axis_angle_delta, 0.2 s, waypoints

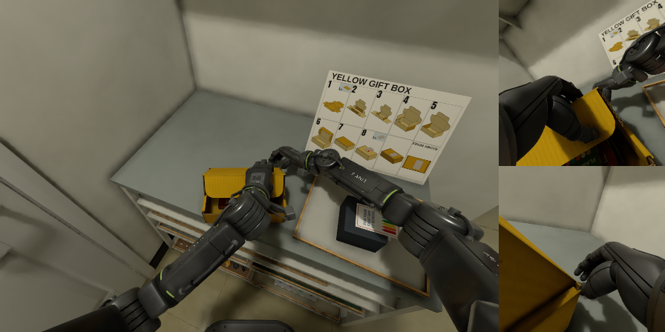R 622 -81 815, 4 57 -82, 85 40 32, 9, tips 12 29 104, 18 51 106, 3 50 105, -10 51 102, -23 54 92. L 481 -55 917, 41 -26 -88, -91 1 -42, 51, tips 13 -7 105, 18 -71 105, 3 -72 105, -10 -72 103, -23 -74 92. Base. Camera 130 -1 1420, 63 0 -78, 0 -100 0

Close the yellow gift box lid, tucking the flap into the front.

right position: -0.5 0.1 0.0; rotation: 0.46 0.70 0.54 0.1; gripper: 0.0; thumb: 0.2 1.1 -0.4; index: -0.1 -0.7 -0.3; middle: 0.0 -0.4 -0.1; ring: 0.0 -0.2 0.0; little: 0.0 -0.3 0.0
left position: -0.2 0.0 -2.7; rotation: -0.39 -0.92 0.06 0.2; gripper: 5.0; thumb: 0.0 -0.3 0.0; index: 0.0 0.2 0.0; middle: 0.0 0.1 -0.1; ring: 0.0 0.2 0.0; little: 0.0 0.3 0.0
base: 0.0 0.0 0.0
